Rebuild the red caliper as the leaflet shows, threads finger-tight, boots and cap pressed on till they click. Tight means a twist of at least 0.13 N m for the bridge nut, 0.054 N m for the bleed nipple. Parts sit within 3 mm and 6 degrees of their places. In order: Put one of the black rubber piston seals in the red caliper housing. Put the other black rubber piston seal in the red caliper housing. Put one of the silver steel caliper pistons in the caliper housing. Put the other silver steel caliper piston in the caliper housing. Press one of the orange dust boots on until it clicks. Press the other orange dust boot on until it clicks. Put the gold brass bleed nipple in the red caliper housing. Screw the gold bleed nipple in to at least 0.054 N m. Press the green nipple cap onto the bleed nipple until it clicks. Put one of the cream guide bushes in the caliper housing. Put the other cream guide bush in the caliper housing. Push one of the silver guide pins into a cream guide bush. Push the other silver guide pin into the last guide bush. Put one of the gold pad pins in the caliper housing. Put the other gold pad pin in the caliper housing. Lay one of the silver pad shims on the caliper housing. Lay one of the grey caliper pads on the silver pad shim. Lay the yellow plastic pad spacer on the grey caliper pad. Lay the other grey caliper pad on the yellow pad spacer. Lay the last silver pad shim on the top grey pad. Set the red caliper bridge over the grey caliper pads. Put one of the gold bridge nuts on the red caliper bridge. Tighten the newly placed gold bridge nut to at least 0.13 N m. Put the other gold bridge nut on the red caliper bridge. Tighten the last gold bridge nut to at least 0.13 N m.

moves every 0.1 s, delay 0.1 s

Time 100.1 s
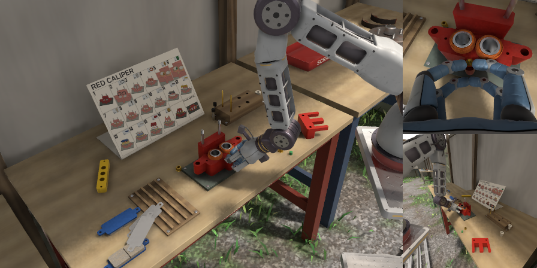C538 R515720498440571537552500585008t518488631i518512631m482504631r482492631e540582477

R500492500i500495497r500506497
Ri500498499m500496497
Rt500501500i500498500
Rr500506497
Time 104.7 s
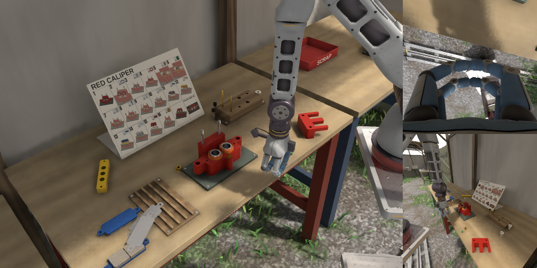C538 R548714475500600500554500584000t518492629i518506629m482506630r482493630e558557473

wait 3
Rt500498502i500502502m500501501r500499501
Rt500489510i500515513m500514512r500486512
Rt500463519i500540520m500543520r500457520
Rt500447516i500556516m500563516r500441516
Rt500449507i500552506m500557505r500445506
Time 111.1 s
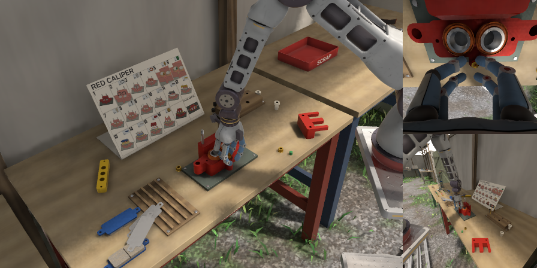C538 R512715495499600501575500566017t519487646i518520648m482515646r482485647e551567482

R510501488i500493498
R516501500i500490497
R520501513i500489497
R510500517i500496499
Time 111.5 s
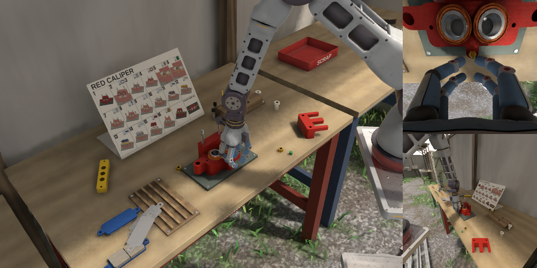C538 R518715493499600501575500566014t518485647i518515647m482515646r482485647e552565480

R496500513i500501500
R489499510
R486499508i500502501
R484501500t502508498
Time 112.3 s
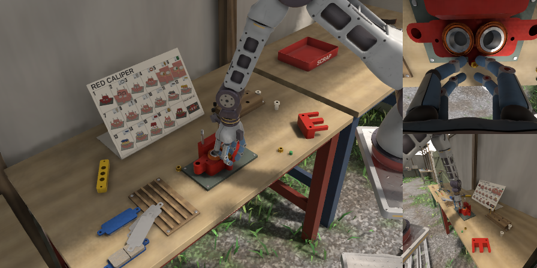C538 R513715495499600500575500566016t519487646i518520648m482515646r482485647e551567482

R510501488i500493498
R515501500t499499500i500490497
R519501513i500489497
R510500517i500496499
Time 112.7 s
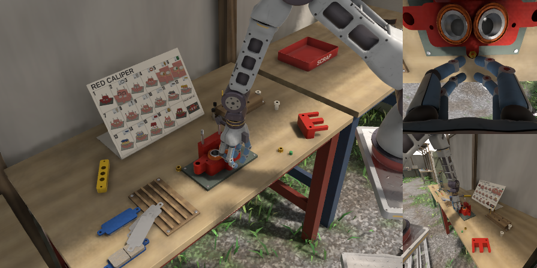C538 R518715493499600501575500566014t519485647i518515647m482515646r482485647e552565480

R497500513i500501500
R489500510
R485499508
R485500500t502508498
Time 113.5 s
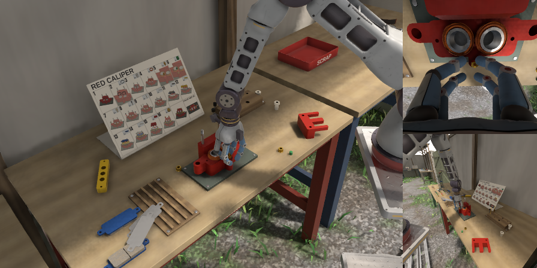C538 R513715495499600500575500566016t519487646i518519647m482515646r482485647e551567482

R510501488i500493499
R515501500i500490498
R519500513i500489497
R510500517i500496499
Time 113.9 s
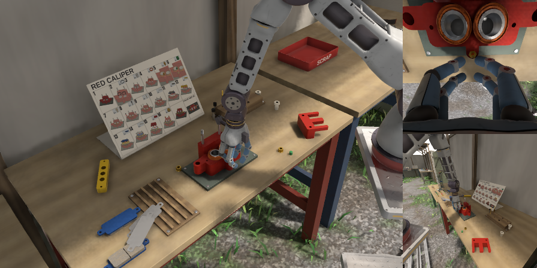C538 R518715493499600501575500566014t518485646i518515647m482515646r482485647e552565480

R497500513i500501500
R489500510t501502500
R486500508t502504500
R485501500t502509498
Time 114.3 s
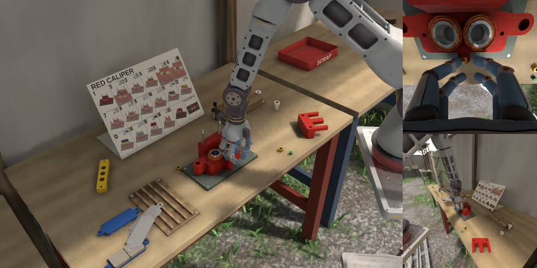C538 R517715498499600500575500566020t517478648i518514646m482515646r482485647e553565484

R486500490t502509498
R491500486t501504498
R500500488t500499500
R506500488
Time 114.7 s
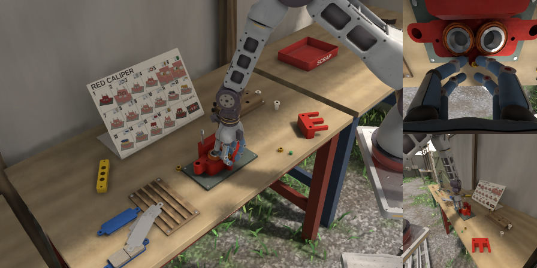C538 R512715495499600501575500566016t519488646i518520648m482515646r482485647e551567482

R510501488i500492499
R515501500i500489497
R520500513i500489497
R510500517i500496499
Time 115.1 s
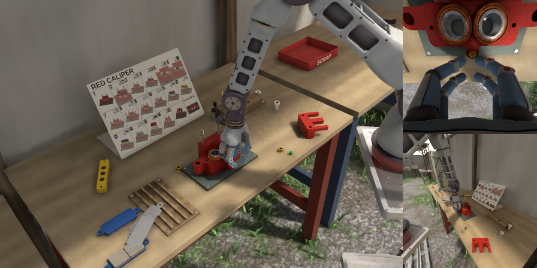C538 R518715493499600501575500566013t519486646i518515646m482515646r482485647e552565480

R497500513i500501500
R489500510
R485500508
R484501500t502508498i500501501
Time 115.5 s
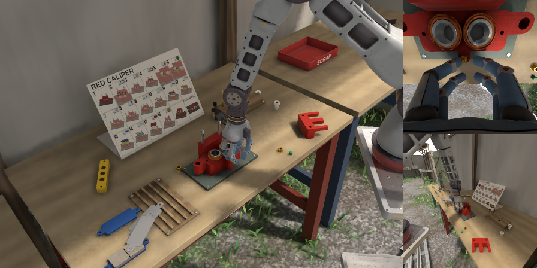C538 R517715497499600500575500566019t517479648i518514646m482515646r482485647e553565484

R486500490t501508498
R492500487t500503499
R500500488t500499500
R506500488
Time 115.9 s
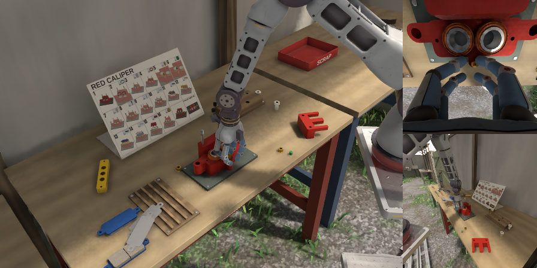C538 R512715495499600500575500566015t519487646i518518648m482515646r482485647e551567482

R509501488i500493497
R515501500i500489497
R520501513i500489496
R510500517i500496499
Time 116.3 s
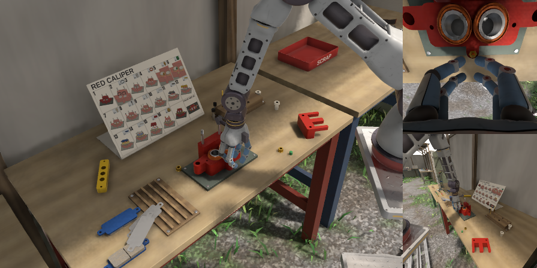C538 R518715493499600501575500566014t519485646i518515646m482515646r482485647e552565480

R497500513i500501500
R489500510i500503501
R487500508
R491500500t502508498
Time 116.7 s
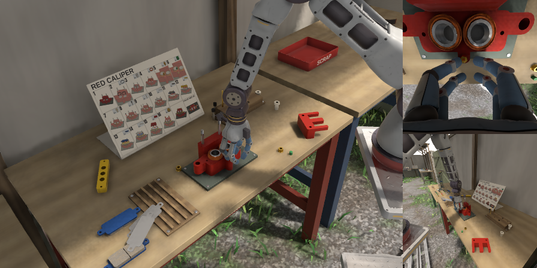C538 R517715498499600500575500566020t517478648i518514646m482515646r482485647e553565484

R497500491t501509498
R499500492t501507498
Rt500505498
R500500499t500503499
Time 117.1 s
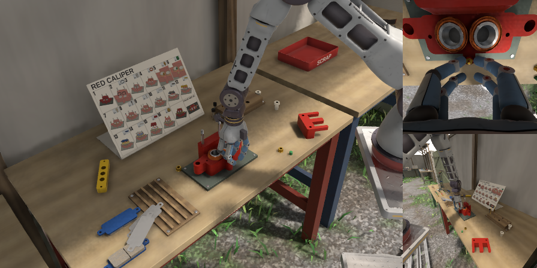C538 R515715496499600500575500566012t519486646i518515646m482515646r482485647e552566483

hold
R499500500
R494500500t500501499
R489500499t500500499
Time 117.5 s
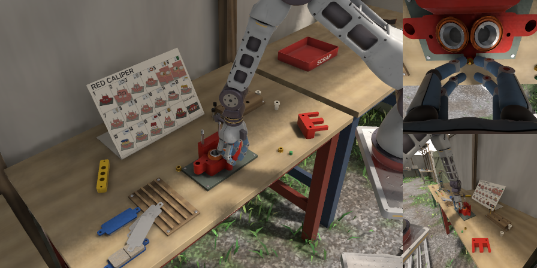C538 R515715496500600500575500566011t519488646i518515646m482515646r482485647e552566482

R492500495t499498500i500499500
R499500491t499497501
R506500488i500494499
R510501489i500490498
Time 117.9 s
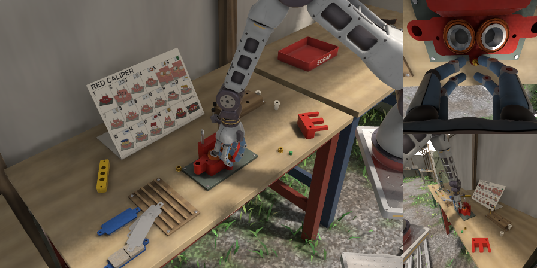C538 R513715494500600501575500566021t518486646i518523648m482515646r482485647e551567481

R516501500i500487497
R519501513i500488497
R510500517i500496499
R497500513i500502500
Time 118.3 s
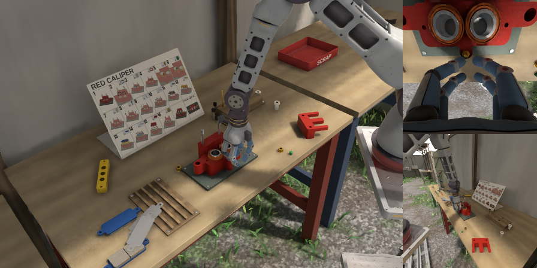C538 R520715495499600500575500566010t518485646i518512646m482515646r482485647e553565482

R489499509t501501500
R485499508i500503501
R484500500t502507499
R486501490t502507498
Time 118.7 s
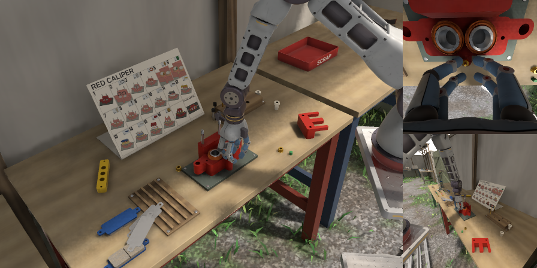C538 R515715498499600500575500566017t518481648i518514646m482515646r482485647e553566484

R492500487t501503499
R500500489t500500499
R506500488t499499500
R509501488i500492498
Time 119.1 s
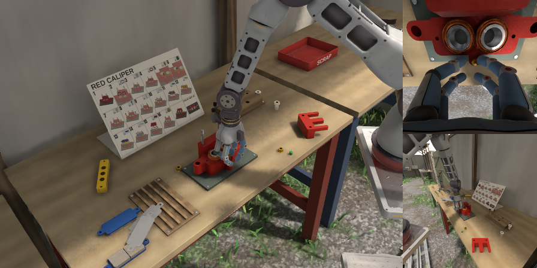C538 R513715495499600501575500566019t519486646i518521648m482515646r482485647e551567481

R516501499i500489497
R520501513i500489496
R510500517i500496498
R496500513i500501500
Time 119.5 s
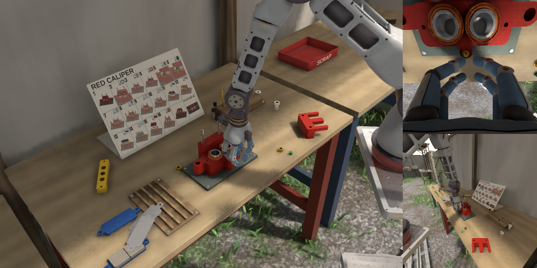C538 R520715495499600500575500566011t518485646i518513645m482515646r482485647e553565482

R489500509i500503501
R485500508
R483500501
R485500491t502507498i500501501
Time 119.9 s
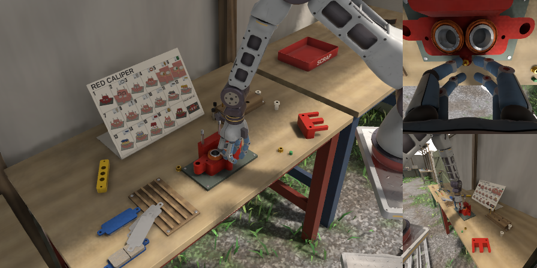C538 R515715498499600500575500566017t517481648i518515646m482515646r482485647e553566484

R491500487
R500500488t501500500
R507500487t500499500i500495499
R510501488i500492498
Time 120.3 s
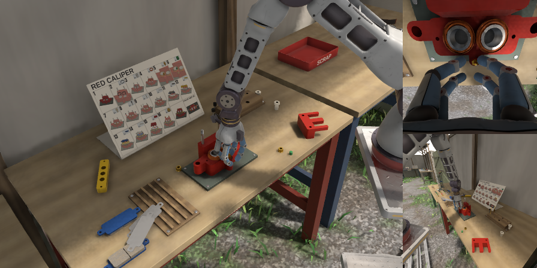C538 R513715494500600501575500566021t519486646i518523649m482515646r482485647e551567481

R516501500i500488497
R519501513i500487496
R510500517i500496498
R497500513i500501500
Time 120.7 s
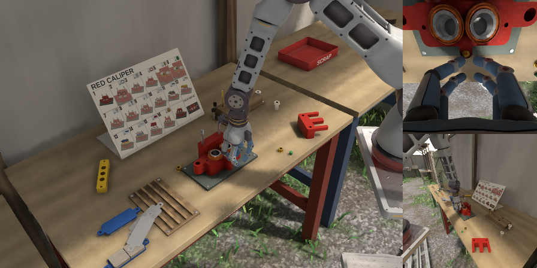C538 R520715495499600500575500566011t518485646i518512646m482515646r482485647e553565482

R489500509i500503501
R486500508t501503500
R487500502
R491501496t503505499
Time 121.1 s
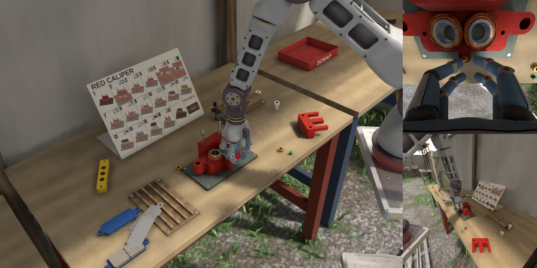C538 R518715497500600500574500567016t515482647i518514646m482515646r482485647e553566484

R499502492t503505499
hold
Rt501500500
hold
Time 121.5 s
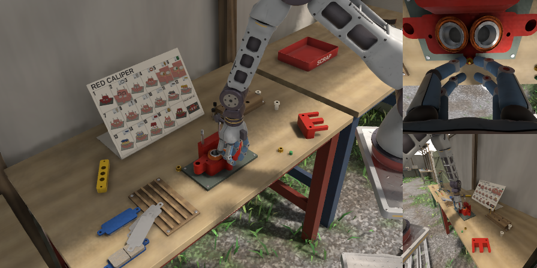C538 R515715496499600500575500566012t519487647i518515646m482515646r482485647e552566482

R500500500500501500500t499497500i500502500m500501500
R500500500500507500500r500499499
R499500499500512499500t499502500i500499500m500499500r500503499
R499500499500509499500t500505500i500496500m500495500r500505500
R499500500500503500500r500504500
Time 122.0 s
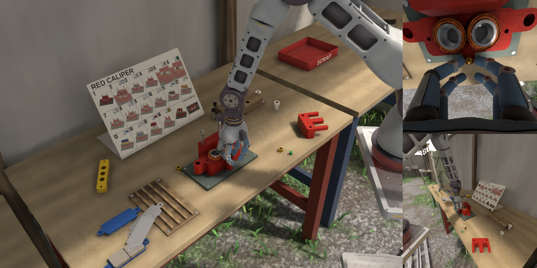C538 R515715495500600500581500559015t518484647i518516646m482516646r482485646e552566482

R500500500t500500499i500496500m500495500r500504500
Rt500499499i500496500m500495500r500505500
Ri500501500m500495500
Rm500495500r500505500
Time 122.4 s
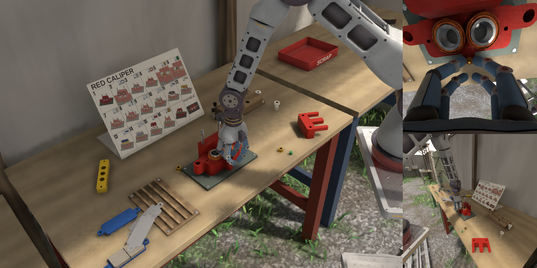C538 R515715495500600500583500556010t518486647i518513647m482511647r482489646e552566482

Ri500498499m500499499r500501499
Rt500504499i500491497m500494497r500506497
Rt500509497i500485495m500488494r500512494
R500500500500502500500t500511495i500482492m500485492r500515492
R498500499500511500500t500510496i500483493
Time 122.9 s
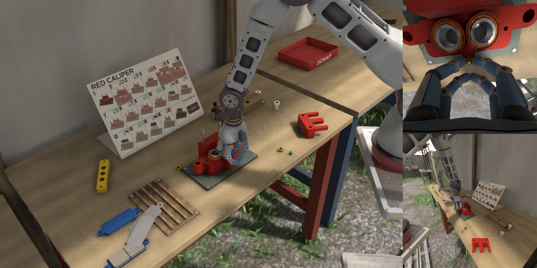C538 R515715495500600500583500556008t518487646i518511646m482506646r482494646e552566482

R497501498500520500500t500510496m500486493r500515493
R496501498500524500500r500514493
R496500499500524500500
R497501499499515500500
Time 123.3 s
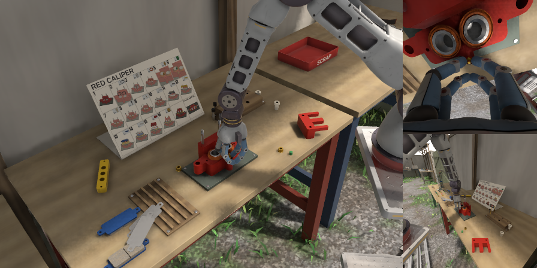C538 R514715495500600500594500535007t518487646i518510646m482505645r482494645e552567482

hold
R500501500500501500500
hold
hold
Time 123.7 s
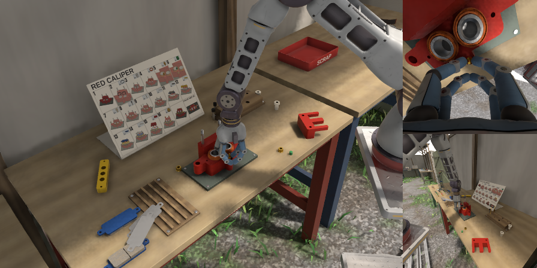C538 R514715495500600500598500521007t518488646i518511646m482505645r482494645e551567482

Rt501508497i500487495m500489495r500511495
Rt500503499i500496498m500496498r500504498
Rt500499500i500501500m500501500r500499500
hold
Rt500499500m500501500r500499500
R500500500t500499500i500501500
Rt500497500i500503500m500502500r500497500
Rt500495500i500505500m500503500r500496500
Rt500497500i500504500m500503500r500497500
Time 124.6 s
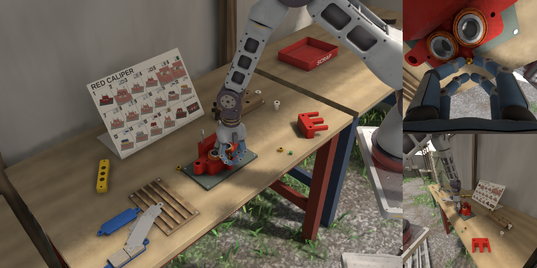C538 R514716495500600500598500521014t517484646i518514646m482508646r482491646e551567482

Rt501499500m500507500r500493500
R500498500t501501500m500507501r500494501
R500490500m500506501
R502482501500497500500t500499500i500502500m500505501r500495501
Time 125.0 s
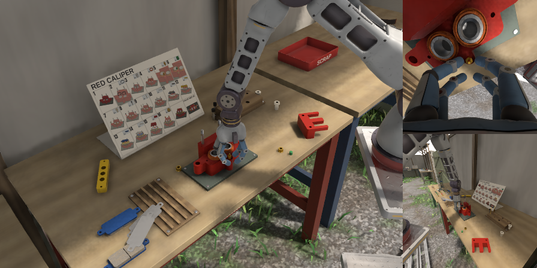C538 R514715495500600500598500521019t518482646i518517647m482515646r482485646e551567481

R510478504500484500500m500504500
R519481507500470500500i500502500m500503500
R526490509500460500500
R528500510500455500500
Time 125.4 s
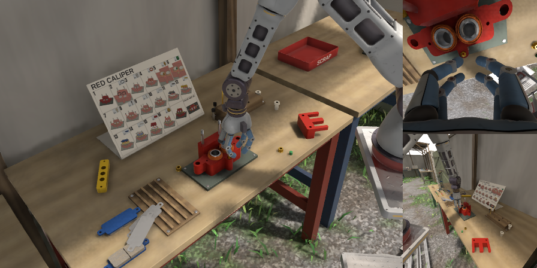C538 R519707496500600500587500550022t518481646i518519647m482519646r482481647e558560481

R529506511500454500500
R530509512501453500500
R530510512501453500500
R529510511500453499500
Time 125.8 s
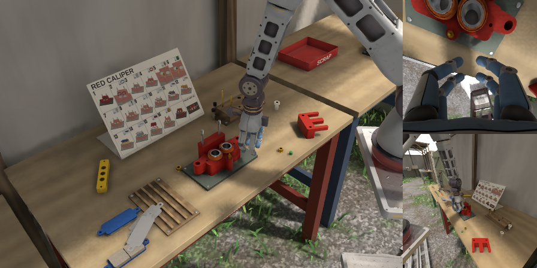C538 R532709501499600500535500594022t518481646i518519647m482519646r482481647e562558486

R529511511500453499500
R529511511501453500500
R530511511501453500500
R530511511500453499500
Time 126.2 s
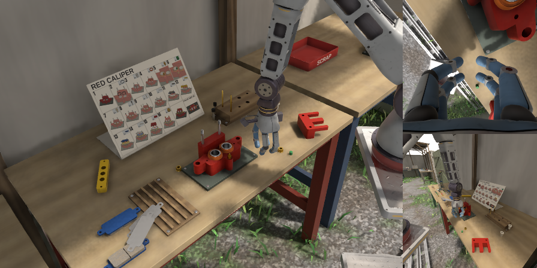C538 R545714505500600500467499594022t518481646i518519647m482519646r482481647e564559493

R529512511500452499500
R528511511500454500500
R523509509500462500500
R518506507500471500500
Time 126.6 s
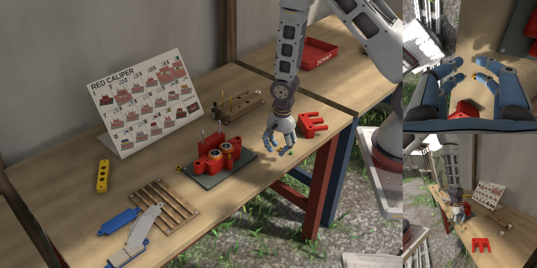C538 R558719509500600500415500553022t518481646i518519647m482519646r482481647e566562501

R515505506500475500500
R516506507500474499500
R519508508501469499500
R520509508502468500500
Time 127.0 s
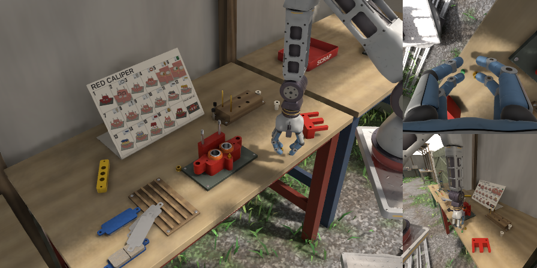C538 R565722511500600499401500515022t518481646i518519647m482519646r482481647e569564507

R517508507502473500500
R511507504500482499500
R505504501
R501501500500498500500
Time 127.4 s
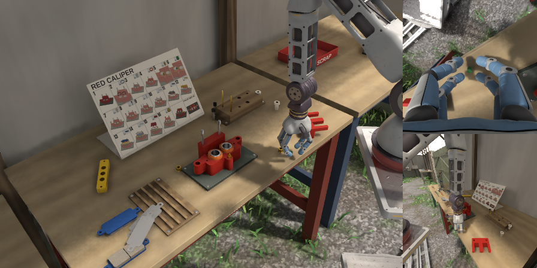C538 R571725514500600500402500481022t518481646i518519647m482519646r482481647e570567513

R500500500
hold
hold
R500507500
R500513500
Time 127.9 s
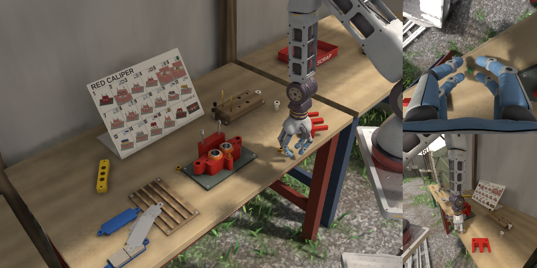C538 R571725514500600500402500481022t518481646i518519647m482519646r482481647e570567514

R500515500
R500511500
R500507500
hold
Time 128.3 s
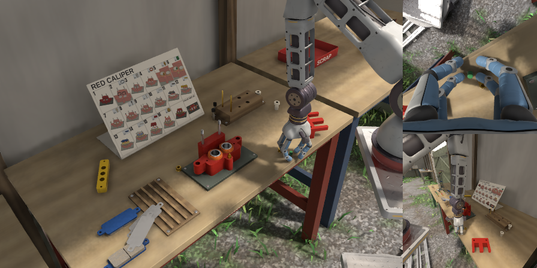C538 R571730514500600500402500481022t518481646i518519647m482519646r482481647e568573517

hold
Rt500501500i500498500m500499500r500502500
Rt500504500i500495500m500495500r500505500
hold
Rt500504500i500495500m500495500r500505500
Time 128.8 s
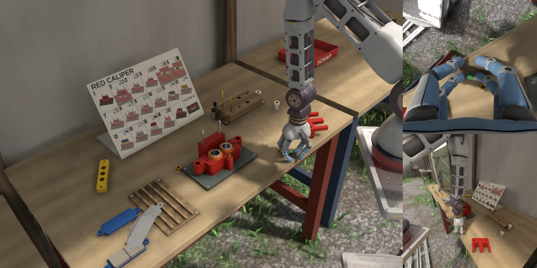C538 R571731514500600500402500481018t518483646i518517647m482517647r482483647e567573517

Rt500504500i500495500m500495500r500505500
Rt500504500i500495500m500495500r500505500
Rt500504500i500495500m500495500r500506500
Rt500504501i500495500m500500499r500501500
